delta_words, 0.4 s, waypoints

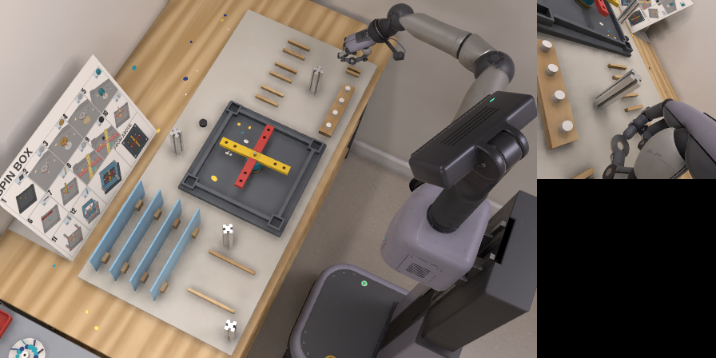R 325 1509 1051, 0 100 0, -100 0 -5, 9, tips 15 23 91, 15 54 92, 5 38 53, -8 36 47. Base. Camera 1608, 6 91 41, 100 -6 0

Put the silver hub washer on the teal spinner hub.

R left 103 up 50 near 111 ccw 6 close 9t500505498i501495498m500500500r500500500 B500500500
